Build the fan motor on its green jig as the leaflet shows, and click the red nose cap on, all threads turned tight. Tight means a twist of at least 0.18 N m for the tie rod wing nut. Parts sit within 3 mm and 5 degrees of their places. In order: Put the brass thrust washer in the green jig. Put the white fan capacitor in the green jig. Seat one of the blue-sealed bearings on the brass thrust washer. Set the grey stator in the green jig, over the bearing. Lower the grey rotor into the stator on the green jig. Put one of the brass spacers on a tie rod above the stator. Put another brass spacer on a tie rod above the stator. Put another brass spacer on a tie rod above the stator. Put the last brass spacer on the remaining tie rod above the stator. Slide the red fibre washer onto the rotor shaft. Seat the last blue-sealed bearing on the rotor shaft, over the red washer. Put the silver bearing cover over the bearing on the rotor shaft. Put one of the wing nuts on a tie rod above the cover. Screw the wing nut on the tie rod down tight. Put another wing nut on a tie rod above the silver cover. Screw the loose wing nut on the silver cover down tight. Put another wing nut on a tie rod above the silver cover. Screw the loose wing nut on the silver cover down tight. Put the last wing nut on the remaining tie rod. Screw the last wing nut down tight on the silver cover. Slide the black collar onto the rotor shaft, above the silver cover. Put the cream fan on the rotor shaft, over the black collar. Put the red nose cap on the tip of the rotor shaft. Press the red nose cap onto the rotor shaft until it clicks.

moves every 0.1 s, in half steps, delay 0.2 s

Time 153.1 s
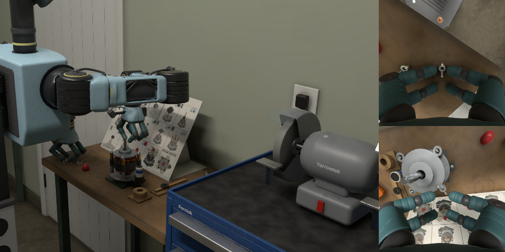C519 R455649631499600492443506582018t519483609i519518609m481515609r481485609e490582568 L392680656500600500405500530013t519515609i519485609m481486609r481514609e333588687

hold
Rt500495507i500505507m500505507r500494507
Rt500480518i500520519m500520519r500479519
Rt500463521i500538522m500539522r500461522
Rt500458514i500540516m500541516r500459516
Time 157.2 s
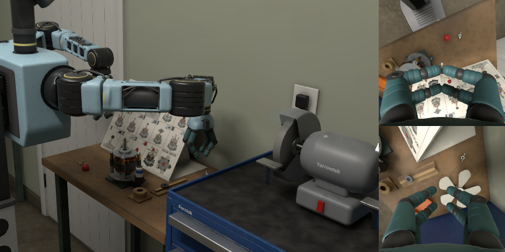C519 R513647608499600500594501535018t519483631i519517631m481517631r481483631e499580533 L431631634499600501470499595002t519509609i519491609m481494608r481506608e371567685

L626512422499594496500
L621528424497590496500e605528414
L604558435499578496500
L584584448499564496500
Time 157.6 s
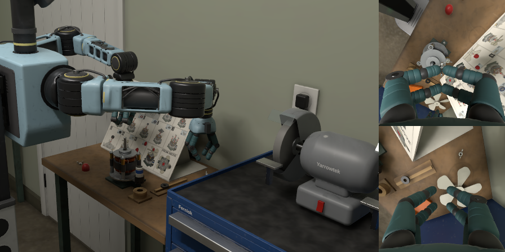C519 R515649607500600500595500531018t519483631i519517631m481517631r481483631e499581533 L452632622499600501522499597002t519509609i519491609m481494608r481506608e393569674

L556592466499544496500
L533584479499528496500
L515556490
hold
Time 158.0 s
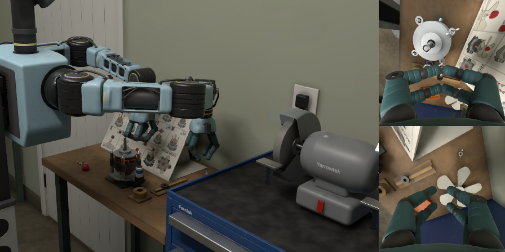C519 R515649607500600500595500531018t519483631i519517631m481517631r481483631e499581533 L465645614499600501554500584002t519509609i519491609m481494608r481506608e406576662

hold
R498498500500502500500
hold
hold
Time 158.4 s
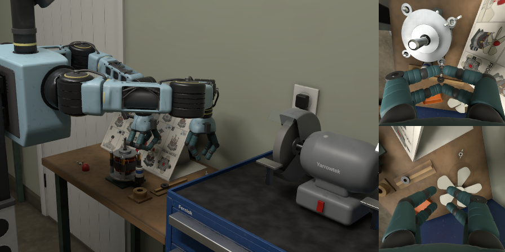C519 R515648607500600500595500531018t519483631i519517631m481517631r481483631e499581533 L467650613500600500557499582002t519509609i519491609m481494608r481506608e407580660

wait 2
L496500501
R494498501 L494500503
hold
R494498503
hold
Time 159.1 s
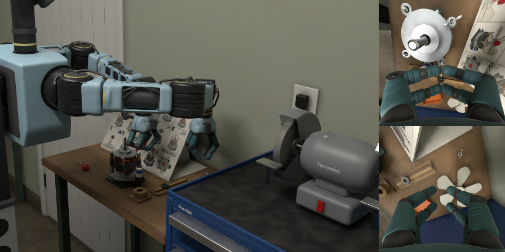C519 R515648607500600500595500530018t519483631i519517631m481517631r481483631e499581533 L467650614501600500557499582002t519509609i519491609m481494608r481506608e407580660

R496498501
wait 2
L496504501500496500500
L494510501498494500500
L494514501
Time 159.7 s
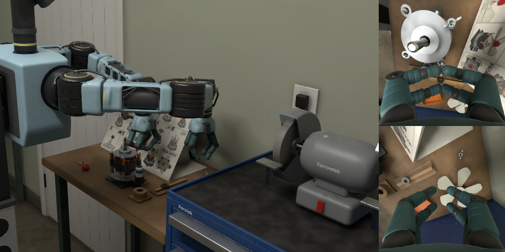C519 R514648607500600500595500531018t519483631i519517631m481517631r481483631e499581533 L467650614501600500557499582002t519509609i519491609m481494608r481506608e407580660

L496514501
L496510501500498500500
hold
hold
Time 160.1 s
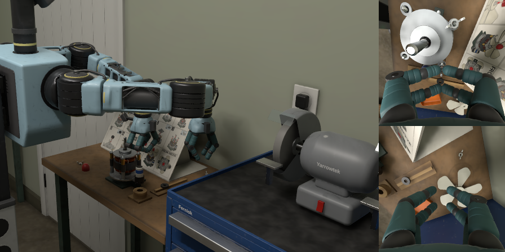C519 R514648607500600500595500531018t519483631i519517631m481517631r481483631e499581533 L466652614500600500555500584002t519509609i519491609m481494608r481506608e407581660

hold
Lt500498499i500502498m500501499r500499499
L498500500t500500501i500500501m500501500r500501500
L498496500t500502500i500498500m500498500r500502500
L496494501500498500500t500505500i500495500m500495500r500504500
L498486502500484500500t500505500r500504500e500488502
L499482504500466500500i500497500m500495500r500505500
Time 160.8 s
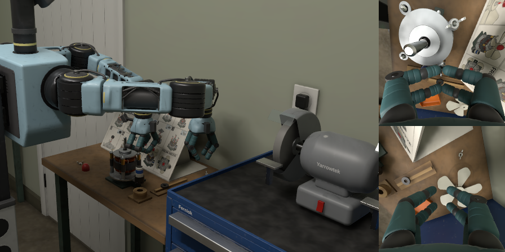C519 R514648607500600500595500531018t519483631i519517631m481517631r481483631e499581533 L466652614500600500554500584003t519509609i519490609m481493608r481508608e407581660

L499482506500444500500
L499486508500430500500
L499492510500430500500r500501501
L501494508500440500500m500499501
